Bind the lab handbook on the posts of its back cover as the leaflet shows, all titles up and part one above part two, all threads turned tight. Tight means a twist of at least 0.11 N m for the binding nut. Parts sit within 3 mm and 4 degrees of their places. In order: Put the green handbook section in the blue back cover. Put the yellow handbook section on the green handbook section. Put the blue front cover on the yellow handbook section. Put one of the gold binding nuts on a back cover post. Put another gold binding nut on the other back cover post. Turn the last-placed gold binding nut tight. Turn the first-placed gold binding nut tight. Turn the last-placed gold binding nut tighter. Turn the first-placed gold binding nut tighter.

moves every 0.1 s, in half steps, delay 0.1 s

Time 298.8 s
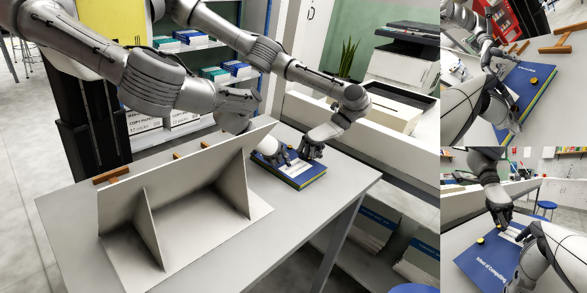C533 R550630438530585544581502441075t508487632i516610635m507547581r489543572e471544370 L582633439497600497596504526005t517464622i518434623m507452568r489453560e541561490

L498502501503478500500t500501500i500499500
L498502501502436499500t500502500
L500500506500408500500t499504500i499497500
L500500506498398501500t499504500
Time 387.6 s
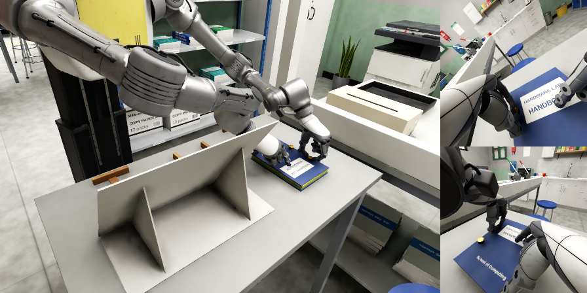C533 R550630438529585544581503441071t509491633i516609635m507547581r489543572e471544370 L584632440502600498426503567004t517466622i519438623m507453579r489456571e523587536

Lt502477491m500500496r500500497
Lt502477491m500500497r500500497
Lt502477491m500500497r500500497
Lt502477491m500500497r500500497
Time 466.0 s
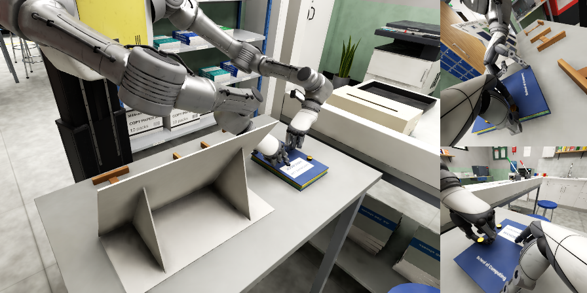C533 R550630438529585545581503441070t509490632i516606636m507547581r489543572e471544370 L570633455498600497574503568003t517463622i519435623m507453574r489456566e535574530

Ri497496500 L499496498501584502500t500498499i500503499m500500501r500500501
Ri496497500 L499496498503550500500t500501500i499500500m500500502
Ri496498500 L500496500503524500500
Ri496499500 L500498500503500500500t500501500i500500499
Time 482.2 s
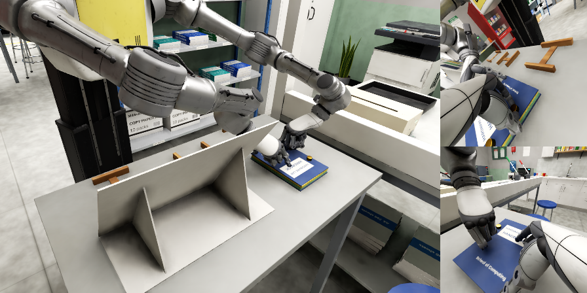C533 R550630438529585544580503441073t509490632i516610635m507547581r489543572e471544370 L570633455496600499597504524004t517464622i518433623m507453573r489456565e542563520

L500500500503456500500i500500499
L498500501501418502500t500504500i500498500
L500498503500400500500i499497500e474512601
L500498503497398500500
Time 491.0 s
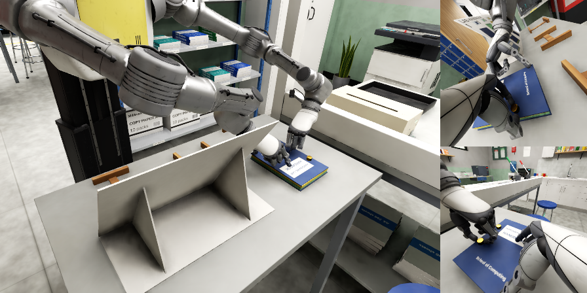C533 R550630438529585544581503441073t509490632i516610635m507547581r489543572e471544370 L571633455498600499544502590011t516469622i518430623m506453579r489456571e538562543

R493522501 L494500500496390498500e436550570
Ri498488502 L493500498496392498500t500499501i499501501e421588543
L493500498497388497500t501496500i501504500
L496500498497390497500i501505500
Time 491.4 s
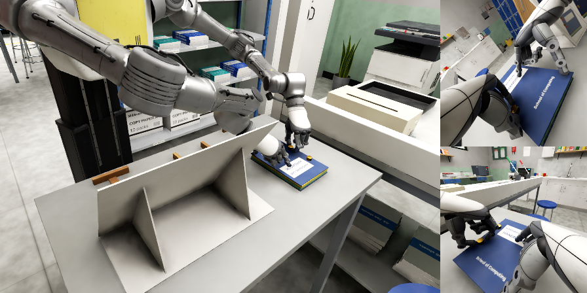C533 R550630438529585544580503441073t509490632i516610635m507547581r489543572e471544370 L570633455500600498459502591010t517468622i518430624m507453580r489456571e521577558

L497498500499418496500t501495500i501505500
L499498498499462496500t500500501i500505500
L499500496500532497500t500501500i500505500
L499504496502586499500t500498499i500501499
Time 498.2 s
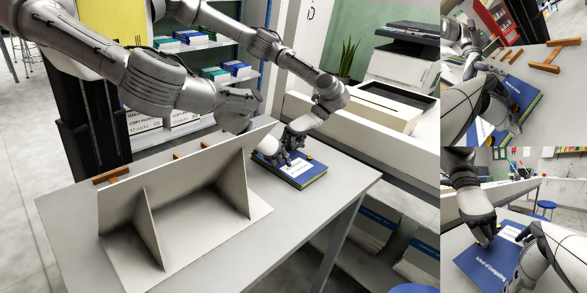C533 R550630438530585544580503441073t509489632i516610635m507547581r489543572e471544370 L571633454497600499587503549007t517466621i518433623m507453576r489457568e543559528

L500500503499396498500
L498498501497396500500i500498500
L498498501497396500500
L498498501497398500500m500500501r500500501
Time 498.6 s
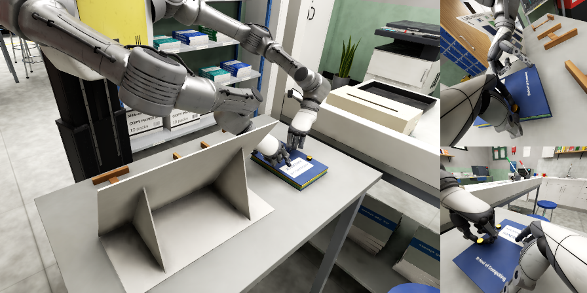C533 R550630438529585544581503441073t509489632i516610635m507547581r489543572e471544370 L571633455499600499540502592009t517468621i518431623m507453576r489457568e538559544

L494498500496402498500i499499501m500500502e448538565
L493498498496404498500t500501501m500500502r500500502
L492498497496402498500m500500502r500500502e422608522
L496498495497398497500t500501501
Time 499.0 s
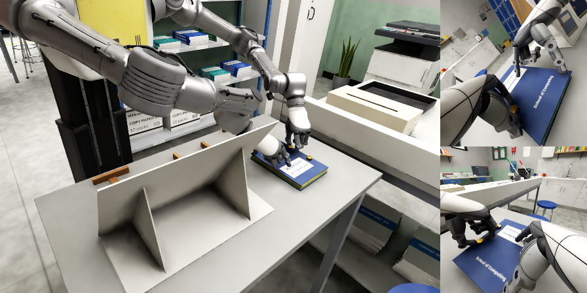C533 R550630438529585544581503441073t509489632i516610635m507547581r489543572e471544370 L571633456500600498472502596010t517468622i518430623m507453578r489457569e529565558

L499500498497402497500t500501500m500500502r500500501
L499498498499436496500r500500501
hold
L500498500500494497500
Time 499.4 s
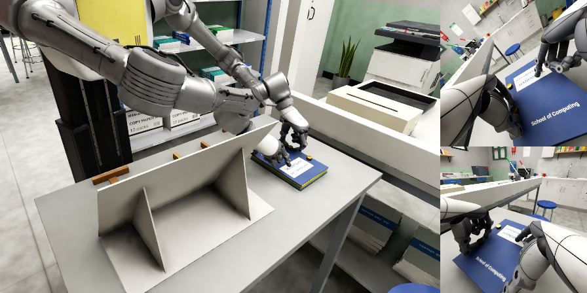C533 R550630438530585544581503441073t509489632i516610635m507547581r489543572e471544370 L570633455502600497426503567012t516469622i518429624m507453580r489457571e514586555

L500500500
hold
hold
hold
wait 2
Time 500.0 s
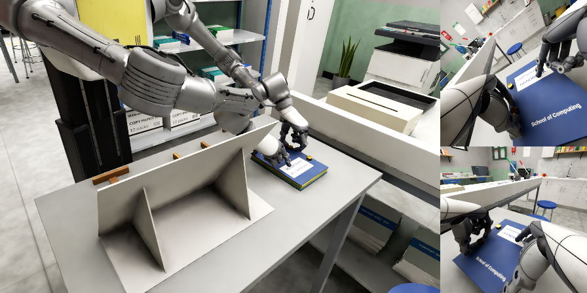C533 R550630438529585544581503441073t509489632i516610635m507547581r489543572e471544370 L571633455502600497426504567012t516469622i518429624m507453580r489457571e514587554

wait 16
Le487518488
Le465544475
Le451562461
Le446566452
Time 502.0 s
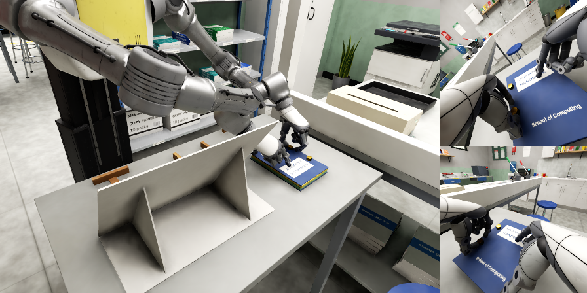C533 R550630438529585544581503441073t509489632i516610635m507547581r489543572e471544370 L571633455502600497426504567012t516469622i518429624m507453580r489457571e508594550

L499500498502500499500e445562445
Le445556439
L500500500e461540452
Le482518473
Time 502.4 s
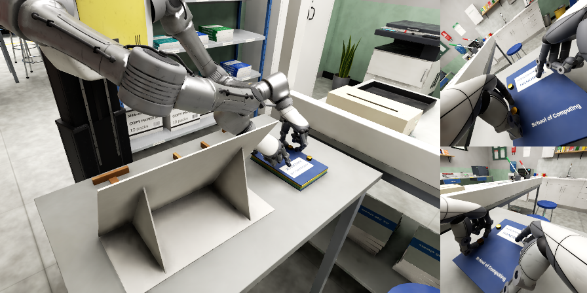C533 R550630438529585544581503441073t509489632i516610635m507547581r489543572e471544370 L570633455502600497426504567012t516469622i518429624m507453580r489457571e499603542

L500500500
hold
hold
hold
hold
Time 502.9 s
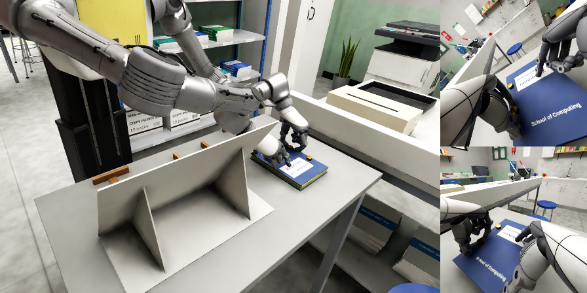C533 R550630438529585544581503441073t509489632i516610635m507547581r489543572e471544370 L570633455503600497426504567012t516469622i518429624m507453580r489457571e497605539

L499498498500502500500t500498500i500503500
L497500500500504500500t501496500i501505500
L497500500500502500500
L500500500500506500500t500501500i501505500
L500500497500544500500t500502500i501505500
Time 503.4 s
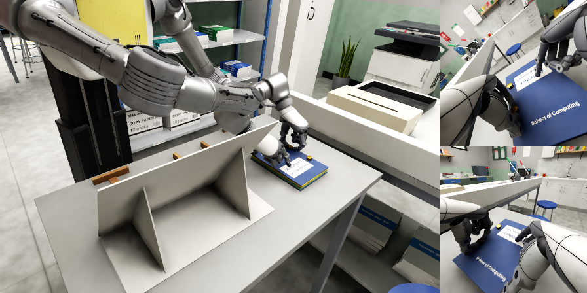C533 R550630438529585544581503441073t509489632i516610635m507547581r489543572e471544370 L570633455502600497427504568007t517467622i519434624m507453580r489457571e497605540

L500500497500588500500i500505500
L501500502500612500500i500502500e605402555
L501500502500616503500t500496499i500502499m500500499r500500499
L500500500500616503500t501492498i501506497m500500497r500500497e598416479
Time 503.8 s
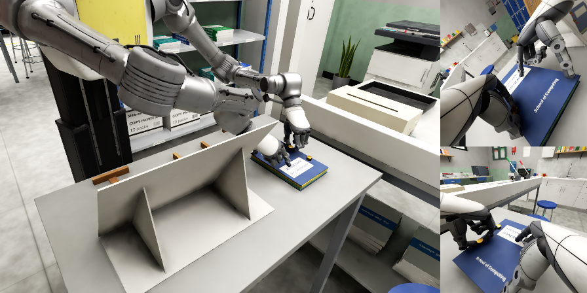C533 R550630438529585544581503441073t509489632i516610635m507547581r489543572e471544370 L570633455501600498490503599007t517469622i519437623m507453580r489457571e516588549

L500500500500616503500t501490498i502509496m500500496
L499500498500618503500t500492498r500500497
L499500498500620503500t500493498i502510496m500500497r500500497
L497500500500620503500t500493498i501509496m500500497r500500497
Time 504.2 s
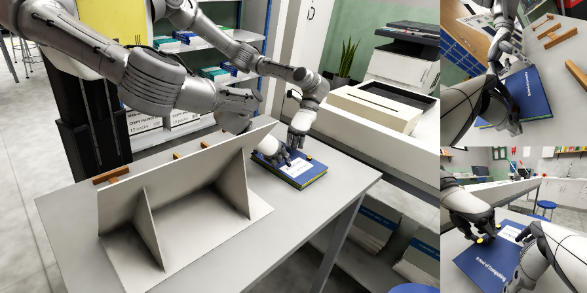C533 R550630438530585544581503441073t509489632i516610635m507547581r489543572e471544370 L571633454499600497558503581004t517465621i519437623m507453576r489457568e529578541

L498500501501614502500t500495499i501507497
L500498503503584503500t500499500i501502499m500500501r500500501
L500498503504550502500t500501500i501500500r500500502
L501500504503522500500t500502500m500500502
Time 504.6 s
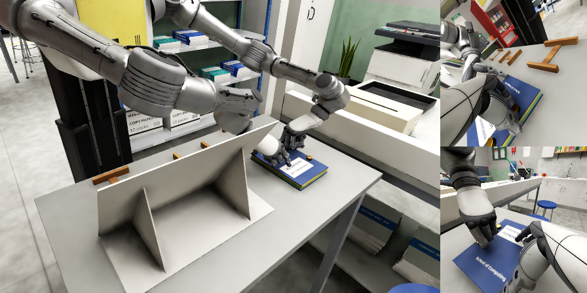C533 R550630438530585544581503441073t509489632i516610635m507547581r489543572e471544370 L570633454496600498596504527004t517464621i519435624m507453575r489457566e538570521

L500500503502500499500t500502500i500501499
L500500503502456499500t500502500i500501499
L501502504503412500500t500504500i500499499
L501500504500386500500t500503500i500498499
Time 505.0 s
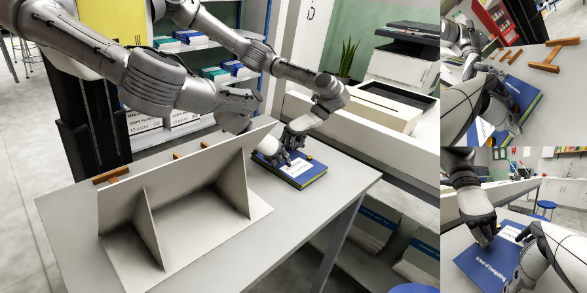C533 R550630438530585544581503441073t509489632i516610635m507547581r489543572e471544370 L570633454497600499592503540007t517467621i519434624m507453576r489457567e538570521

L500500503497380500500t500501500
L500500503497380500500
L498500501497382500500i499497500m500500502r500500502e426550586
L497498500497382500500t500500501i499497501m500500503
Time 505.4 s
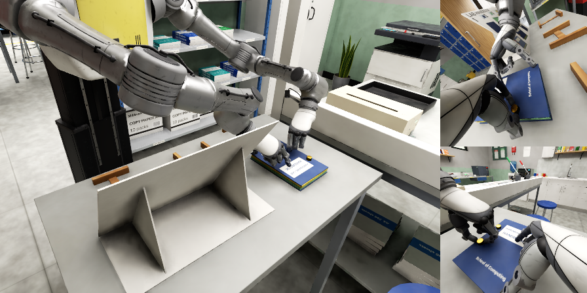C533 R550630438529585544581503441073t509489632i516610635m507547581r489543572e471544370 L571633455499600499522502598010t517468621i519431623m507453576r489457568e524580546

L494498500496382498500i499500501m499500504r500500504e407580532
L494498500497382497500t501496501i500504501
L496498498497386497500e396602455
L499498498499414496500t501495500i501505500
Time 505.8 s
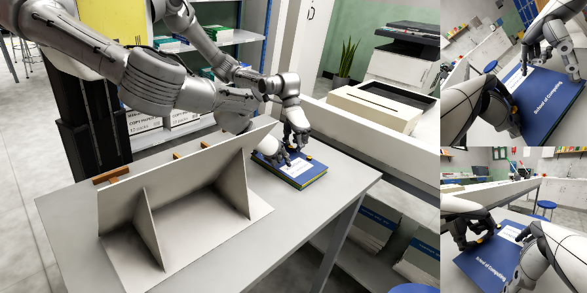C533 R550630438529585544581503441073t509489632i516610635m507547581r489543572e471544370 L571633455500600497443503582008t517467623i518433624m506453580r489457572e505598547

L497500497500458497500t500500499i500505500
L499502498502524499500t500500499i500505500
L500502497502582499500i500505500
L503500500502610499500t500495499i500502499r500500499e602398552
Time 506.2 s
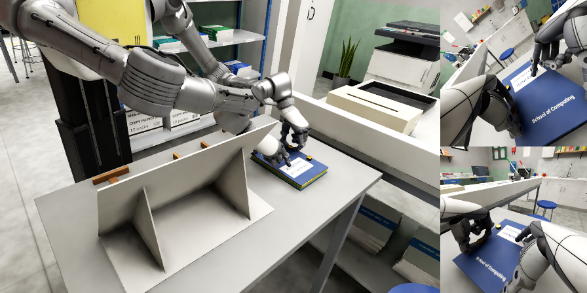C533 R550630438530585544581503441073t509489632i516610635m507547581r489543572e471544370 L570633455501600497442503581007t517468622i519436624m506453580r489457572e502600545

L501502502500616500500t501491498i501505497m500500498r500500497
L500502500500618503500t501487497i501508496m500500496e596414476
L502500499500618503500t501489497i502509496r500500497
L497500497500618503500t501491497m500500497r500500497
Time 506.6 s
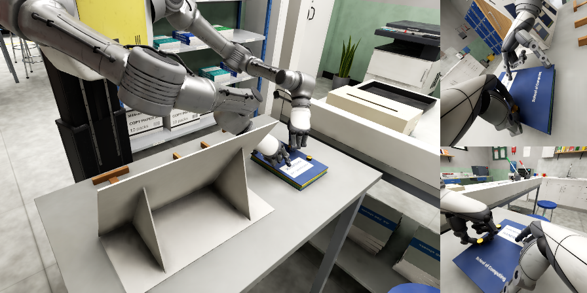C533 R550630438529585544581503441073t509489632i516610635m507547581r489543572e471544370 L571633455500600498520502598004t517465622i519436623m507453577r489457569e522581550

L499500498500618503500t501491497m500500497r500500497
L499500498500620503500t500492497m500500497r500500497
L499500498501614502500t500494498i501507497
L499498498504584502500t500498500i500503499m500500501r500500501
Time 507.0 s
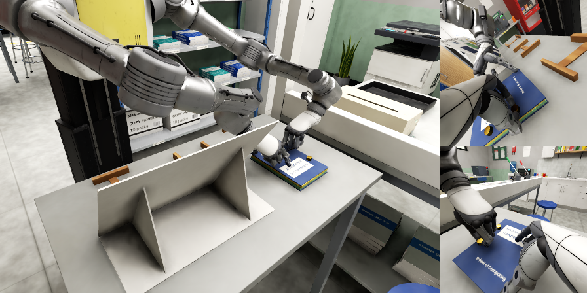C533 R550630438530585544581503441073t509489632i516610635m507547581r489543572e471544370 L570633454498600497586504551003t517464621i519436623m507453573r489457565e536572531

L498498501504550502500t500501500i500501500m500500502
L500500503503522500500i500500499
Lt500502500i501500499
Lt500502500
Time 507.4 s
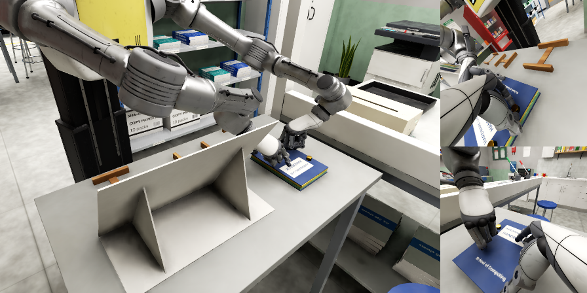C533 R550630438530585544581503441073t509489632i516610635m507547581r489543572e471544370 L570633454497600499598503521005t517465622i519433624m507453575r489457567e540568519

Lt499504500i500499499
Li500498500
hold
Li500499500
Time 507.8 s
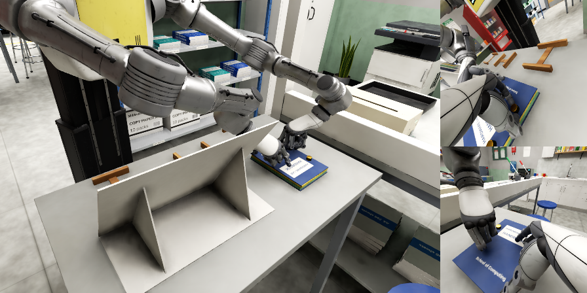C533 R550630438529585544581503441073t509489632i516610635m507547581r489543572e471544370 L570633455497600499598503521010t517469622i519431623m507453575r489457567e540568518

hold
L499500498500476500500
L500500500500432500500
L500500503500398500500i499499500m500500502r500500501
L500498506498384501500
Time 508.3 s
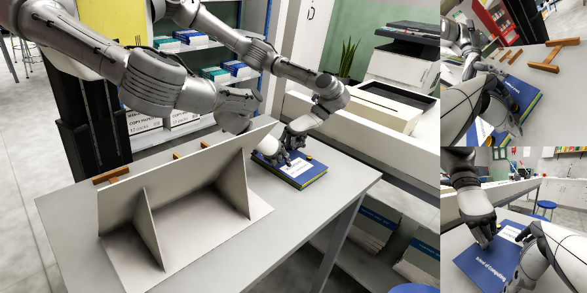C533 R550630438530585544581503441073t509489632i516610635m507547581r489543572e471544370 L570633454497600499587503549010t517469622i519431623m507453575r489457567e536571529

L498498504497380500500r500500501
L498500501499380498500r500500501
L497500500497382497500m500500501r500500502e427548581
L497498500496382498500m500500502
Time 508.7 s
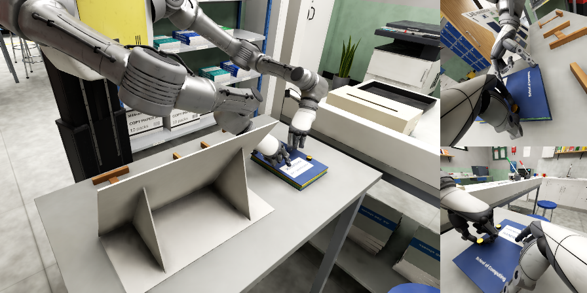C533 R550630438529585544581503441073t509489632i516610635m507547581r489543572e471544370 L571633455498600499531502595011t517469622i518430623m507453577r489457568e527577546

L493498498496382498500t500498501i500502501m500500503r500500503e403588519
L496498498497382497500t500496501i500504501
L496498498499400496500m500499502
L497498497499432496500t500498500i500505500
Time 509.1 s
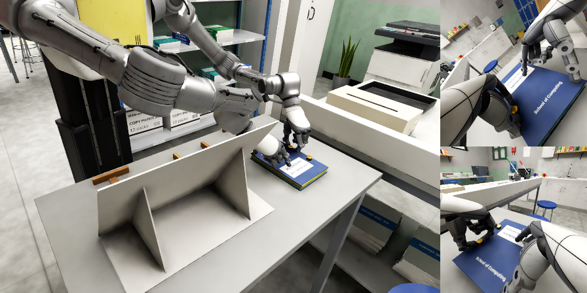C533 R550630438529585544581503441073t509489632i516610635m507547581r489543572e471544370 L570633456500600497443502582008t517467623i518432624m507454580r489457571e506597548

L497500497500490497500t500500499i501506500
L500502497500556497500
L502500499502600499500e590406550
L503502500500616500500t500494499i500503498m500500499r500500499
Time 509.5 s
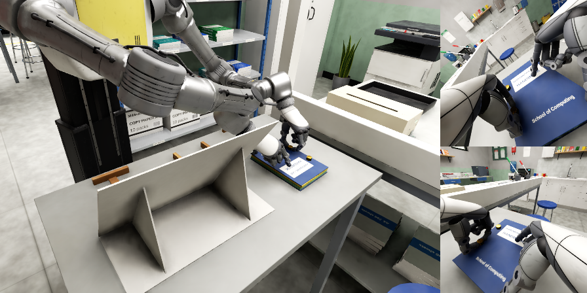C533 R550630438530585544581503441073t509489632i516610635m507547581r489543572e471544370 L570633455502600497450503586007t517468622i519437624m507453580r489457571e512590552

L502502499501618502500t501490498i501506497m500500497r500500497e599404489
L500502500500618503500t501487497i501508496m500500496
L499500498500620503500t501490497r500500497
L499500498500620503500t501491497m500500497r500500497
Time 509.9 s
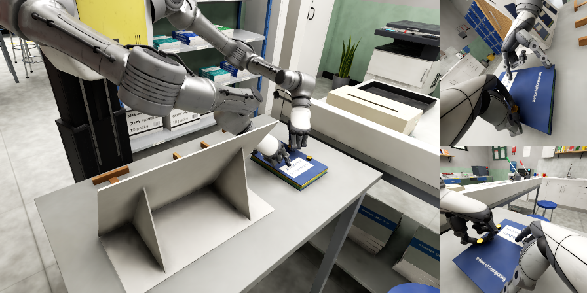C533 R550630438529585544581503441073t509489632i516610635m507547581r489543572e471544370 L571633455500600498520502598004t517465622i519437623m507453578r489457569e526576549

L497500497500618503500t501492497i502509496m500500497r500500497
L496500498500620503500t501493498m500500497r500500497
L497498500501602502500t500496499i501505498m500500499r500500499
L498498501503568500500t500500501i499500500m500500502r500500502
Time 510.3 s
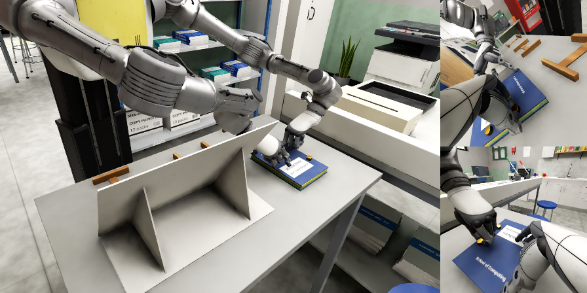C533 R550630438530585544581503441073t509489632i517610635m507547581r489543572e471544370 L570633454497600497591504542003t517464621i519436623m507453574r489457565e539568523

L500498503503536500500t500501500
Li500500499
L500500503503482500500t500502499i500501499
L501500502503440500500t500502500i500500499
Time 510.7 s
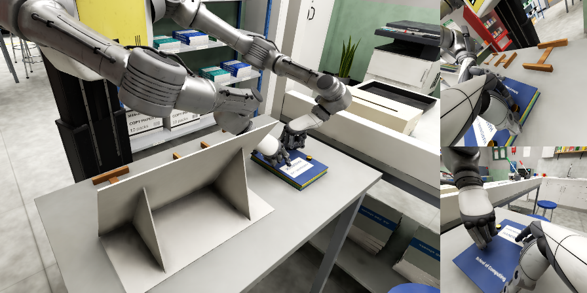C533 R550630438530585544581503441073t509489632i516610635m507547581r489543572e471544370 L570633454497600499598504522005t517464622i518433624m507453576r489457567e540567520

L501500502500408500500t499504500i500498499
L500500503497398500500
L500500503497396500500t500502500i500498500
L498498501497396500500
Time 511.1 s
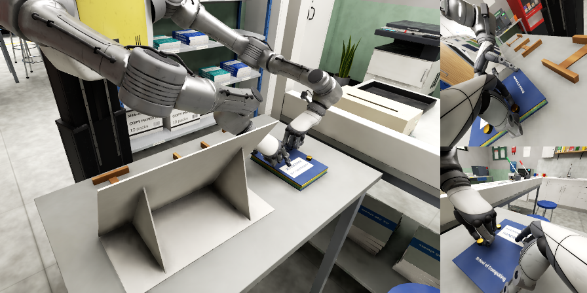C533 R550630438529585544581503441073t509489632i516610635m507547581r489543572e471544370 L571633455498600499573503568009t517468622i518431623m507453576r489457567e535571534

L497498500497396500500
R494524502 L497498500497396500500m500500501
L496498498497396500500t500501500i500499500m500500502r500500502e431554548
L495498497497398497500m500500503r500500503
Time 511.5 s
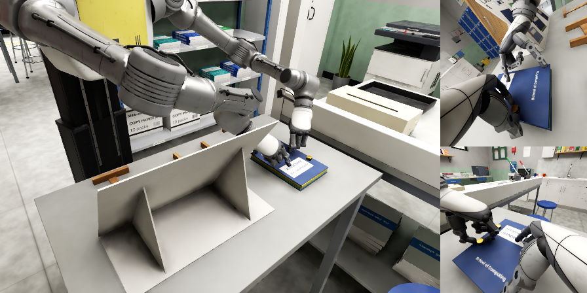C533 R550630438530585544581503441073t509489632i516610635m507547581r489543572e471544370 L571633456499600498499502600010t517468621i518430623m507453576r489457567e521579553

L495500497497398497500t500501501m500500503e410596487
L496498498497396497500r500500502
L497498500497416497500
L499498498500456497500
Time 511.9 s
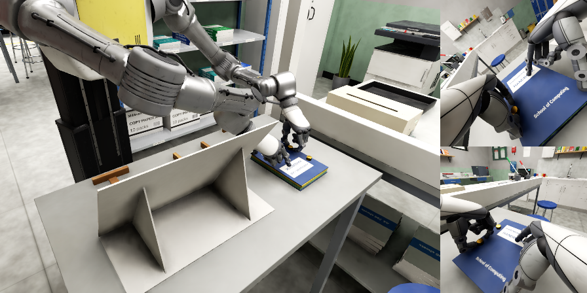C533 R550630438530585544581503441073t509489632i516610635m507547581r489543572e471544370 L570633455501600497434503575012t516469622i518429623m507453579r489457571e505597548

Li499500501m500500501
L502500499502498499500
L499500498
hold
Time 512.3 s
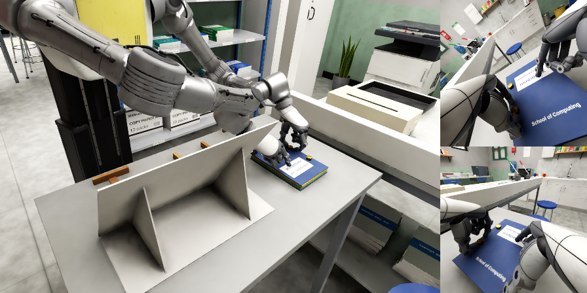C533 R550630438530585544581503441073t509489632i516610635m507547581r489543572e471544370 L570633456502600497426503567012t516469622i518429624m507453580r489457571e503599547

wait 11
Ri498488502
hold
hold
hold
L500500500500502500500t500498500i500503500
Lt501495500i501506500
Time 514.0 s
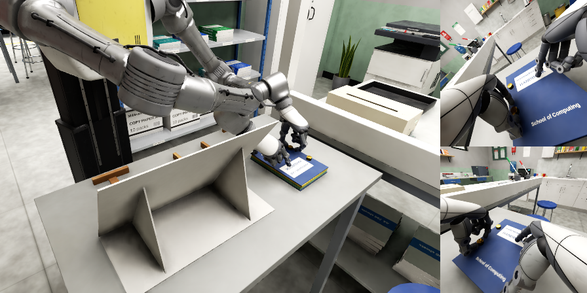C533 R550630438530585544581503441073t509489632i517610635m507547581r489543572e471544370 L570633455502600497426503567012t516469622i518429624m507453580r489457571e503599546

Lt501495500
L499500498500506500500t500499500i501506500
L500500497500544500500i501506500
L502500496500588500500i501506499
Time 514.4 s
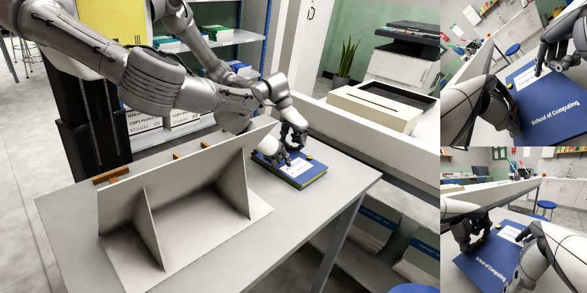C533 R550630438530585544581503441073t509489632i517610635m507547581r489543572e471544370 L570633455502600497430503571007t517467623i519435624m507453580r489457571e504598547

R494524502 L503502500500612500500t501494498i500503498m500500499e603386541
L503502503501618502500t501489497i500504497m500500497r500500497
L503502500500618503500t501486496i501507496m500500496e589416466
L504500499500616503500t501489497r500500497
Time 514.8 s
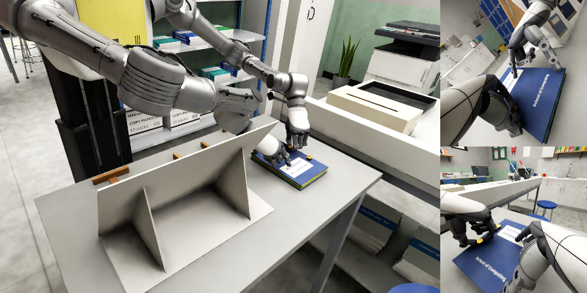C533 R550630438530585544580503441073t509489632i517610635m507547581r489543572e471544370 L571633455501600498510502600004t517465622i519436623m507453578r489457569e526575552

L500500497498618504500t501491498i502509497m500500497r500500497
L497500497500620503500t501492498m500500497r500500497
L497500497500620503500
Ri497488502 L497500500501614502500t500494498i501507497m500500498r500500498
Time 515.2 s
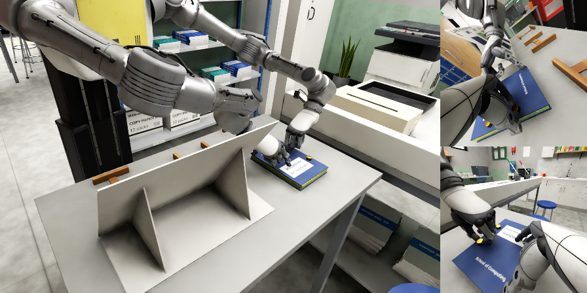C533 R550630438530585544580503441073t509489632i517609635m507547581r489543572e471544370 L570633454498600497574503567003t517463622i519436624m507453574r489457566e535569538

L498500501504584502500t500498499i500503499m500500501r500500501
L501500502504550502500t500501500i499500500
L501500502503522500500m500500502
L500500503503502500500t500502500i501500500
